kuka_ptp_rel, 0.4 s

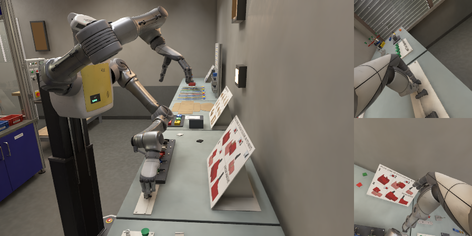R joints 100 47 -59 107 -104 99 -101, 541 -25 1334, 0 0 -100, 100 0 0, 104, tips 9 -10 133, 25 112 135, 7 113 135, -11 113 131. L joints 47 9 -76 94 36 -53 15, 471 -218 876, 1 -4 -100, -22 97 -4, 0, tips 16 -38 134, 18 -59 136, 7 -47 72, -11 -44 64. Torso joints 851. Base. Camera 878 -979 1475, -31 90 -30, 95 32 -3

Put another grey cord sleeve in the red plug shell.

R: PTP_REL {A1 0.04, A2 -0.04, A3 -0.01, A4 0.15, A5 0.00, A6 0.07, A7 0.18}
L: PTP_REL {A1 1.34, A2 1.32, A3 0.76, A4 3.22, A5 0.86, A6 -2.06, A7 1.27}
L: SET_thumb({thumb_x -0.2, thumb_y 3.3, thumb_z 0.8})
L: SET_index({index_x -0.4, index_y -2.6, index_z 0.3})
L: SET_middle({middle_x 0.1, middle_y -1.1, middle_z -2.4})
L: SET_ring({ring_x 0.0, ring_y -1.6, ring_z -1.3})
